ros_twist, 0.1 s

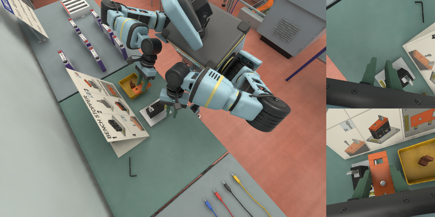R 464 -55 149, 51 9 -85, -13 -98 -18, 39. L 471 174 180, 29 19 -94, 57 -82 1, 20. Base. Camera 671 345 810, -28 -31 -91, -73 68 -1

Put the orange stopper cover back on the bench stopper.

right_twist: {linear: {x: 0.014, y: 0.219, z: -0.038}, angular: {x: 0.14, y: -0.06, z: 0.03}}
right_gripper: {position: 0.000}
left_twist: {linear: {x: -0.033, y: 0.174, z: 0.012}, angular: {x: 0.01, y: -0.12, z: -1.01}}
left_gripper: {position: 0.020}
cmd_vel: {linear: {x: 0.000, y: 0.000}, angular: {z: 0.00}}
